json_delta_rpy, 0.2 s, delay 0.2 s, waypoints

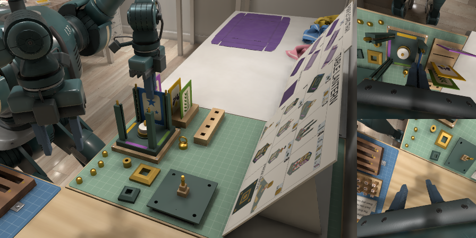R 376 -276 202, 0 0 -100, 82 58 0, 45. L 379 48 134, 0 0 -100, 1 100 0, 2. Base. Camera 761 -589 563, -35 74 -57, 91 41 -3

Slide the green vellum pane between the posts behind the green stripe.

{"right": {"position": {"x": -0.6, "y": 0.0, "z": 0.1}, "grip": 0.42}, "left": {"position": {"x": 0.0, "y": 0.0, "z": -6.0}, "rotation": {"roll": -0.1, "pitch": 0.0, "yaw": -0.2}, "grip": 0.10}, "base": {"forward": 0.5, "left": -0.4, "turn_left": 0.0}}
